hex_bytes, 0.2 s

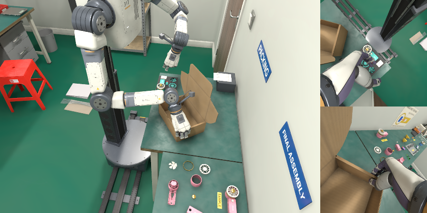R 130 896 653, 9 99 14, 41 9 -91, 5, tips 15 36 124, 20 55 125, 4 56 125, -13 57 120, -28 53 110. L 54 783 1109, -3 69 72, 37 -66 65, 48, tips 15 -15 124, 24 -78 126, 6 -77 125, -10 -40 66, -22 -39 59. Base. Camera 965, 0 73 68, 100 -1 0

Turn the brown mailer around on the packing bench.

7757C67F27CE832978FFF80080080080080080080080080080080080080080080080080080080080080080D800800800800800800800800800800800800800800800800800800
